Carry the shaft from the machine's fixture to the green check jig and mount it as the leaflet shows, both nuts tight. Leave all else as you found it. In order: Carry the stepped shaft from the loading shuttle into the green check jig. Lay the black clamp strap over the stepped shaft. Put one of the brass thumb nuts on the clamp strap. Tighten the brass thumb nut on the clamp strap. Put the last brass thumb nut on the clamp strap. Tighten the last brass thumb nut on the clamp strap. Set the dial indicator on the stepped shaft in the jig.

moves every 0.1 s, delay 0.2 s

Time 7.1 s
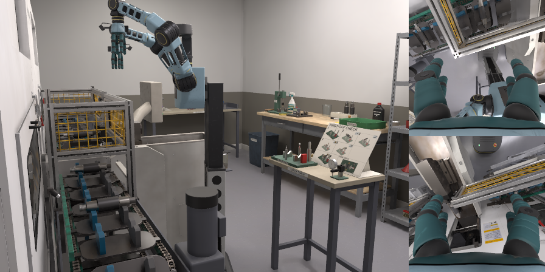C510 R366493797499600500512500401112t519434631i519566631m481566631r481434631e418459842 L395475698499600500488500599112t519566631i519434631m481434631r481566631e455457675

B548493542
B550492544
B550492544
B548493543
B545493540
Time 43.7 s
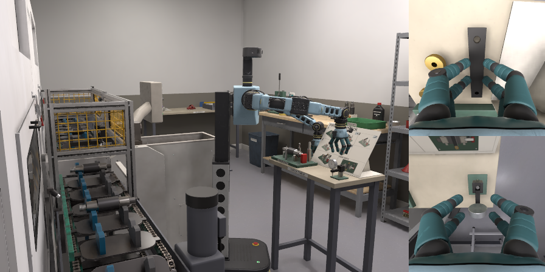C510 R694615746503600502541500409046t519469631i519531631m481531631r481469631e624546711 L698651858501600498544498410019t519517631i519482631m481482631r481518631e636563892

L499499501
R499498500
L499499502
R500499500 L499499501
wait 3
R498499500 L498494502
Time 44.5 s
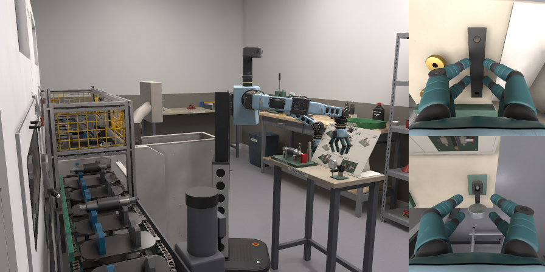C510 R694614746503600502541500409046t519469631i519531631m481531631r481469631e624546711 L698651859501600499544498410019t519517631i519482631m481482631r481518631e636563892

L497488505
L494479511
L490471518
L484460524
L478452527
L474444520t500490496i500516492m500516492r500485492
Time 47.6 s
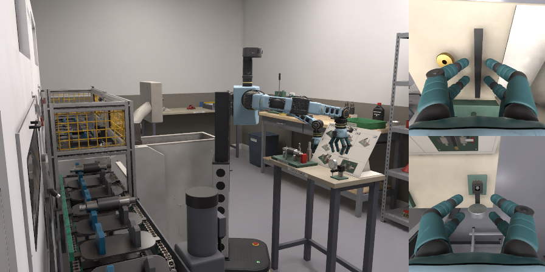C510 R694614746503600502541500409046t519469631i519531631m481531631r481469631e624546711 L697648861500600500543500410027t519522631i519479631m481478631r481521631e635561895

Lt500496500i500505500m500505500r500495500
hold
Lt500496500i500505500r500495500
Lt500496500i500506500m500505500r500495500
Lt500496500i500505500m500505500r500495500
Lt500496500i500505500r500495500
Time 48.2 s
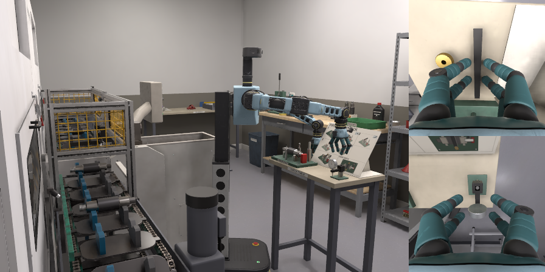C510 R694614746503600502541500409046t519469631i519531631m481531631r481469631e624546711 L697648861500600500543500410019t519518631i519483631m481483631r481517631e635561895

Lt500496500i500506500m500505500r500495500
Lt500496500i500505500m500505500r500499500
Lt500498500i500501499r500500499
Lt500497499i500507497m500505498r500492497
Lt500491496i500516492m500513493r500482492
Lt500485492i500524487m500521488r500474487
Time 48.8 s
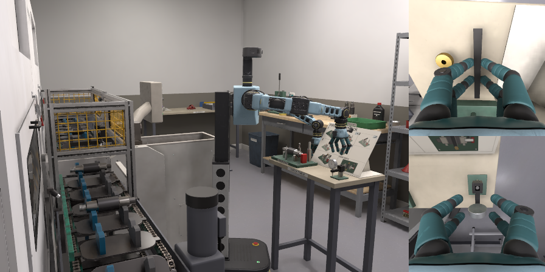C510 R694614746503600502541500409046t519469631i519531631m481531631r481469631e624546711 L697648861500600500543500410008t519513631i519489631m481489631r481513631e635561895

Lt500485493i500524487m500522488r500474487
hold
Lr500476487
hold
Lm500522488
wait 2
L499497502
L500495504
L501494509
L502495512
L502497515
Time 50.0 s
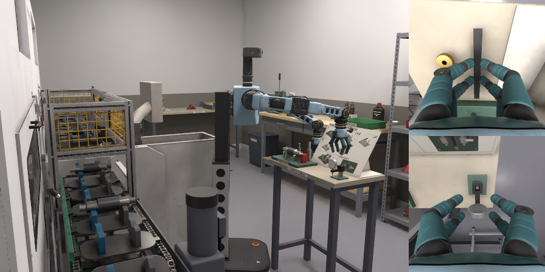C510 R694614746503600502541500409046t519469631i519531631m481531631r481469631e624546711 L697648862500600500543500410006t519512630i519490631m481489631r481512631e635561895

L502498516
L501500513
L500502508
hold
L498501501t500490495i500518491m500517491r500482491
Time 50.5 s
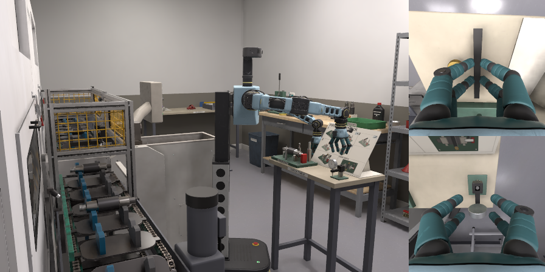C510 R694614746503600502541500409046t519469631i519531631m481531631r481469631e624546711 L698648867500600500543500410006t519512630i519490631m481489631r481512631e635561897

L498500500t500497499i500506498m500506498r500494498
Lt500501500i500499500m500499500r500501500
Lt500503500i500497500m500497500r500503500
Lt500503500i500496500m500496500r500503500
hold
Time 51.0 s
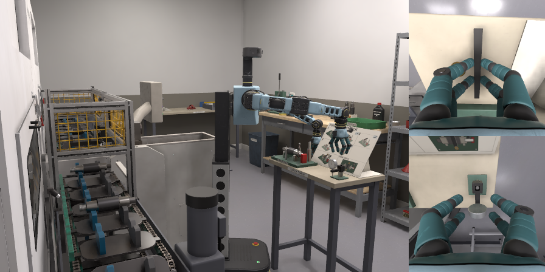C510 R694614746503600502541500409046t519469631i519531631m481531631r481469631e624546711 L699649867500600500543500410010t519514630i519488631m481487631r481514631e635561897

L499499500
Li500497500m500498500r500502500
Lt500506501i500493500m500493500r500507500
L500498498t500508501i500491500m500491500r500508500
L500498496r500507500
L501498495t500504500
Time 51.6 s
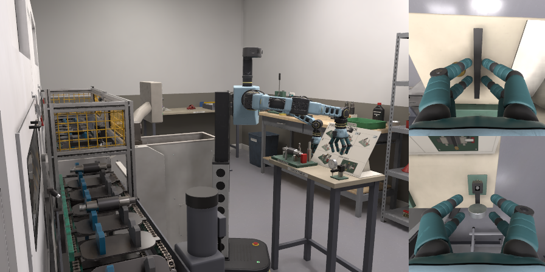C510 R694614746503600502541500409046t519469631i519531631m481531631r481469631e624546711 L699649867500600500543500410017t519517631i519483631m481483631r481517631e635562897

L501498494
L502498493
L502497493
L502497493
L502497494
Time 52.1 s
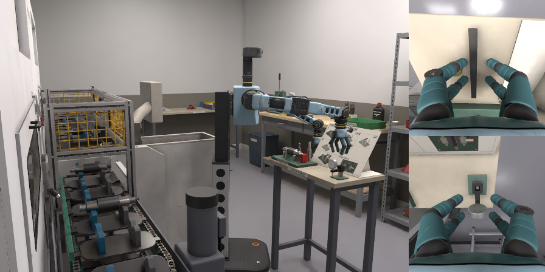C510 R694614746503600502541500409046t519469631i519531631m481531631r481469631e624546711 L700648865500600500543500410032t519524631i519476631m481476631r481524631e636562894

L501497494
L501496493
L501496494
L501496495
L500497497
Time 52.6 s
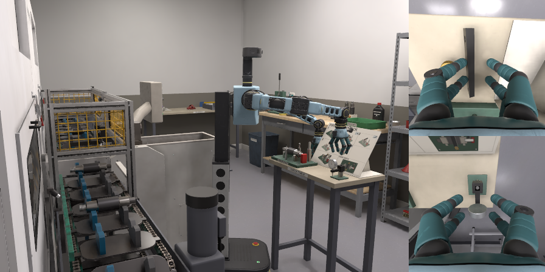C510 R694614746503600502541500409046t519469631i519531631m481531631r481469631e624546711 L701647863500600500543500410032t519524631i519475631m481475631r481524631e636562892

hold
hold
hold
L499500500t500501500i500499500m500499500r500501500
L498502503
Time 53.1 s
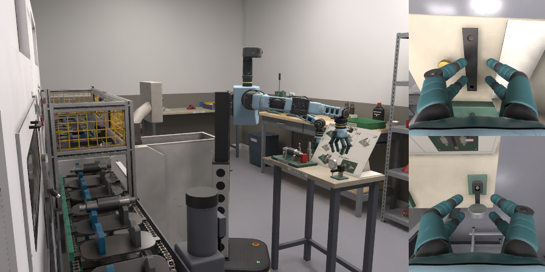C510 R694614746503600502541500409046t519469631i519531631m481531631r481469631e624546711 L701647861500600500543500410032t519524631i519475631m481475631r481524631e637561892

L496505506
L496508507
L496510506500501500500
L497510504
L498510502
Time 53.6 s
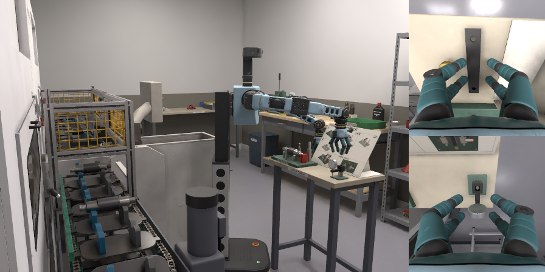C510 R694614746503600502541500409046t519469631i519531631m481531631r481469631e624546711 L701648863500600500543500410034t519525631i519475631m481475631r481525631e636562892

hold
hold
hold
Lt500495500i500505500m500505500r500494500
hold
Lt500495500i500505500
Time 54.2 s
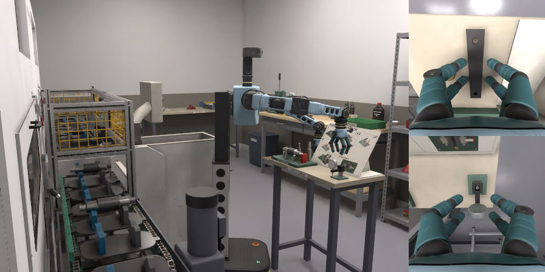C510 R694614746503600502541500409046t519469631i519531631m481531631r481469631e624546711 L701651864500600500542500409034t519525631i519475631m481475631r481525631e636564891

Lt500495500i500505500m500505500r500494500
Lt500495500i500506500m500499500r500494500
Lt500495500i500501500m500499500r500494500
Lt500498499i500505499m500505499r500495499
Lt500492497i500515495m500515496r500487495
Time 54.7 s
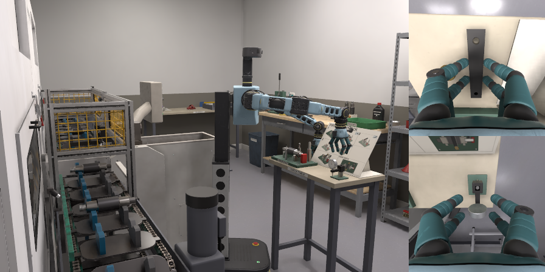C510 R694614746503600502541500409046t519469631i519531631m481531631r481469631e624546711 L701651864500600500542500409022t519518631i519479632m481478631r481518632e636564891

Lt500487494i500525490m500524491r500479490
Lt500485493i500527488m500525489r500476488
Lm500524490
Li500525489
Lt500486494
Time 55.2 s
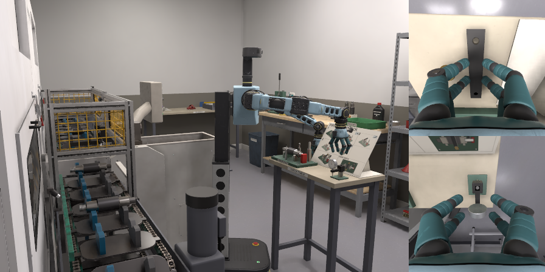C510 R694614746503600502541500409046t519469631i519531631m481531631r481469631e624546711 L701651864500600500542500409019t519516630i519481631m481481631r481516631e636564891

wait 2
L498497500
L498493500
L499489500
L499485500
L499487500
L498491500
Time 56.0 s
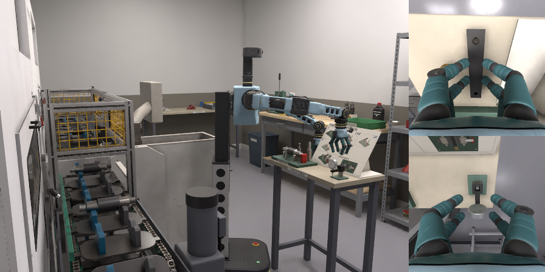C510 R694614746503600502541500409046t519469631i519531631m481531631r481469631e624546711 L701649864500600500542500409019t519516630i519481631m481481631r481516631e636563893

L498495500
hold
hold
hold
hold
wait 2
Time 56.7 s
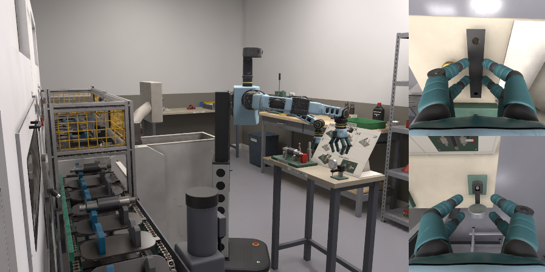C510 R694614746503600502541500409046t519469631i519531631m481531631r481469631e624546711 L700647864500600500542500409019t519516630i519481631m481481631r481516631e636562893

L498498499
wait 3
L496488502
L494477505
L490464508
L486457509
L481451508
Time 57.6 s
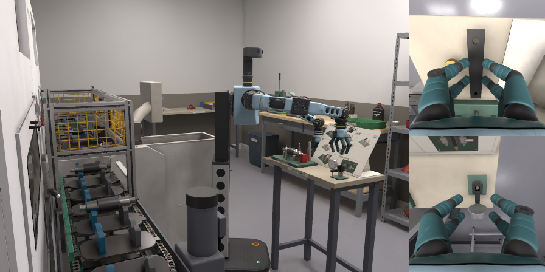C510 R694614746503600502541500409046t519469631i519531631m481531631r481469631e624546711 L700644864500600500542500409019t519516630i519481631m481481631r481516631e636560895

L478449505
L472447499e487474526
L466447492e487475523
L459453483e487478520
L452461476500501501500
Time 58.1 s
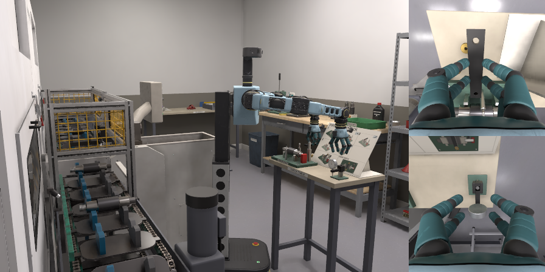C510 R694614746503600502541500409046t519469631i519531631m481531631r481469631e624546711 L691623866501600500542499409019t519516630i519481631m481481631r481516631e629549910

L448474470
L445484467
L444491465
L443495463500501502500t500487495i500525488
L442497462
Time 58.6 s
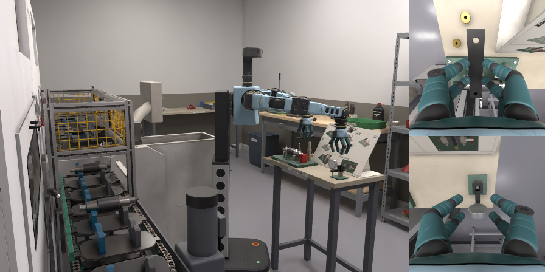C510 R694614746503600502541500409046t519469631i519531631m481531631r481469631e624546711 L673613856501600500542499409019t519516630i519481631m481481631r481516631e625544915

L444500464
L456506472
L471511482
L485510491
L493506496
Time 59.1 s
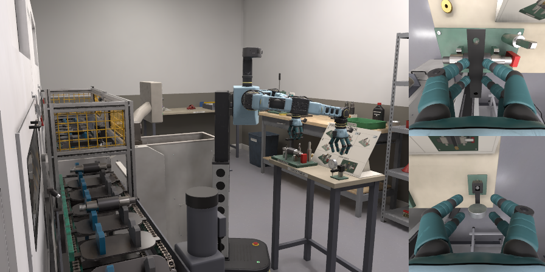C510 R694614746503600502541500409046t519469631i519531631m481531631r481469631e624546711 L652614842500600500541500409019t519516630i519481631m481481631r481516631e627546913

hold
hold
hold
hold
L500500499
L500501499
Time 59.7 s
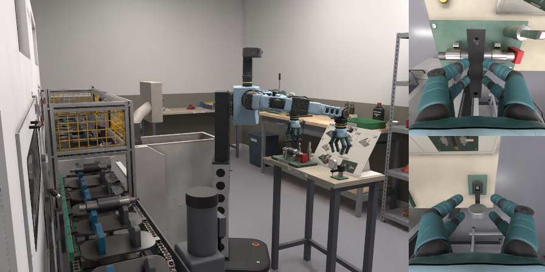C510 R694614746503600502541500409046t519469631i519531631m481531631r481469631e624546711 L651616841500600500541500409019t519516630i519481631m481481631r481516631e627547913

L500503499
L499505499
L499507499
L499507500
L499506500500500499500e502500497
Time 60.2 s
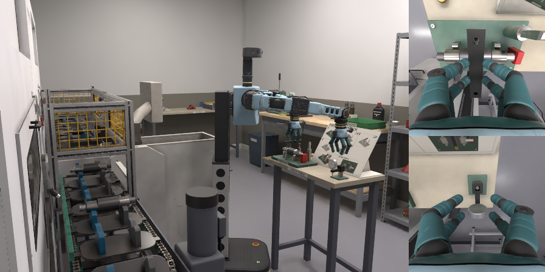C510 R694614746503600502541500409046t519469631i519531631m481531631r481469631e624546711 L651617841499600500541500409019t519516630i519481631m481481631r481516631e628547912

L499506500e502500497
L499506500e502500497
L499507500
L499509500
L498512500
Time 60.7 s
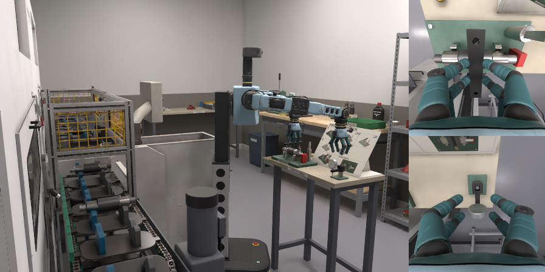C510 R694614746503600502541500409046t519469631i519531631m481531631r481469631e624546711 L651620841500600500541500409019t519516630i519481631m481481631r481516631e628548912

L498513500
L498513500
L499509500
hold
hold
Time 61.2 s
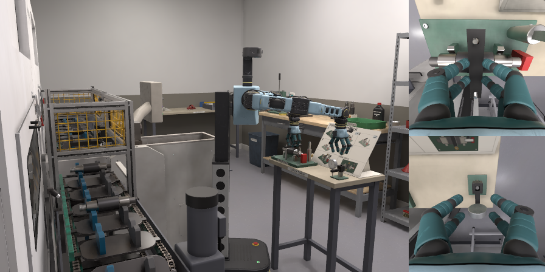C510 R694614746503600502541500409046t519469631i519531631m481531631r481469631e624546711 L651626841500600500541500409019t519516630i519481631m481481631r481516631e628550911

hold
L499499501
L499497501
hold
L499498502500499501500
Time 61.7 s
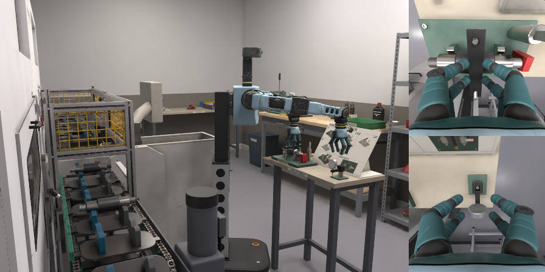C510 R694614746503600502541500409046t519469631i519531631m481531631r481469631e624546711 L651626841501600500541500409019t519516630i519481630m481481631r481516631e628550911

L499500501
L499501501
L499501499
L499501499
hold
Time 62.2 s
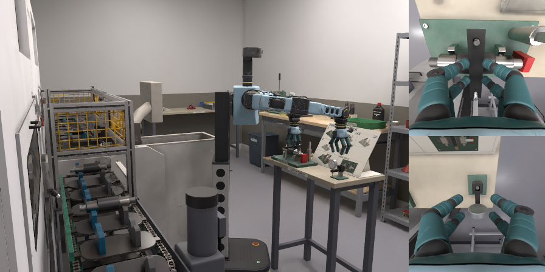C510 R694614746503600502541500409046t519469631i519531631m481531631r481469631e624546711 L651626841500600500542500409019t519516630i519481630m481481631r481516631e628550911

Li500524490m500524489
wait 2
L498501500
L498504500t500490497i500519493m500519493r500482492
Lt500497499i500507498m500507498r500494498
Lt500501500i500499500m500499500r500501500
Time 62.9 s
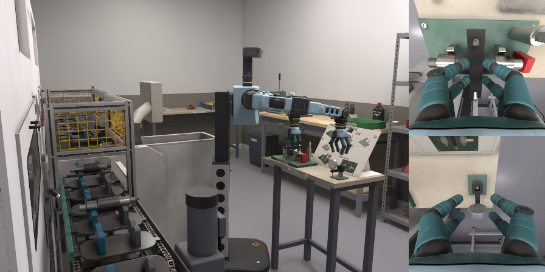C510 R694614746503600502541500409046t519469631i519531631m481531631r481469631e624546711 L651627841500600500542500409019t519516630i519481631m481481631r481516631e628551911

Lt500503500i500497500m500497500r500503500
Lt500505500i500495500m500495500r500505500
Lt500508500i500493500m500493500r500509500
Li500495500m500496500r500507500
Lt500504500i500499500m500499500
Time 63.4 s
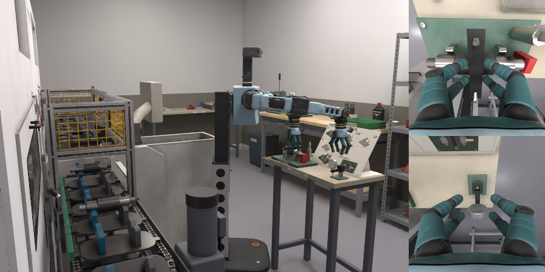C510 R694614746503600502541500409046t519469631i519531631m481531631r481469631e624546711 L651628841500600500542500409030t519522631i519476631m481476631r481521631e628551911

L499498500r500501500
L499493500
L499484500
L499469501
L501456503t500497500i500503500m500503500r500497500
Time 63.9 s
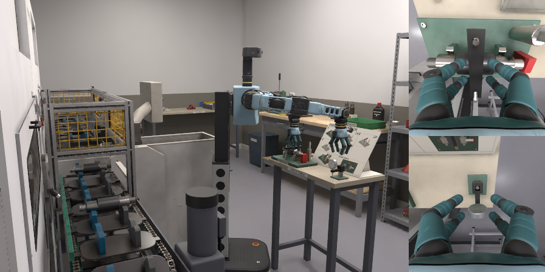C510 R694614746503600502541500409046t519469631i519531631m481531631r481469631e624546711 L651627841500600500542500409035t519526631i519474631m481474631r481526631e628551911

L509453515i500506498m500507498r500493498
L519458530i500503500m500503500r500498500
L529471546500499500500t500496499i500508498m500508498r500491498
L535484556t500500501i500499501m500499501r500500501
L538495561r500502501
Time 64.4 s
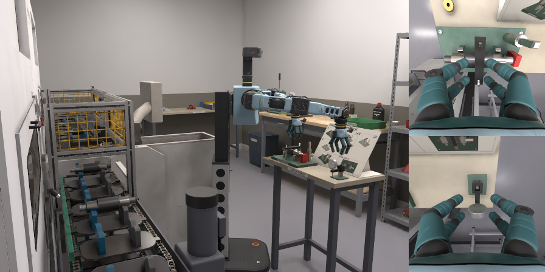C510 R694614746503600502541500409046t519469631i519531631m481531631r481469631e624546711 L655611846500600500542500409028t519523631i519478630m481479630r481521631e625545915

L538503561500499500500t500501501r500504501e483496515
L535516556e488501509
L530530548
L520544533501499500500
L511554520501499499500
